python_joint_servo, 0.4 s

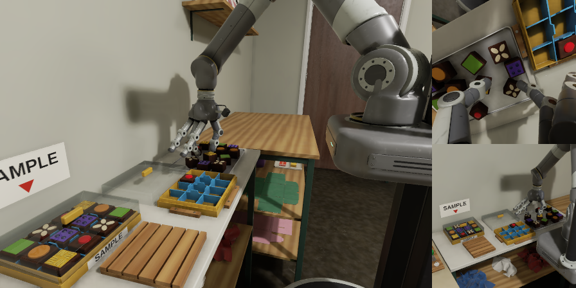R joints 37 34 26 112 -31 45 -76, 550 -123 77, 2 4 -100, 43 90 4, 52, tips 0 -39 176, 30 122 160, 0 37 178, -30 124 157. Torso joints 706. Camera 241 657 336, 31 -91 -28, -95 -32 0
arm.servo_j([0.644, 0.590, 0.456, 1.949, -0.540, 0.782, -1.320])
arm.gripper.move(0.052)
arm.move_thumb(0.000, -0.039, 0.176)
arm.move_index(0.030, 0.122, 0.160)
arm.move_middle(0.000, 0.037, 0.178)
arm.move_ring(-0.030, 0.124, 0.157)
torso.move(0.706)

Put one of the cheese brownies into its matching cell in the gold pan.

arm.servo_j([0.692, 0.643, 0.391, 1.882, -0.524, 0.774, -1.287])
arm.move_index(0.030, 0.125, 0.157)
arm.move_middle(0.000, 0.036, 0.178)
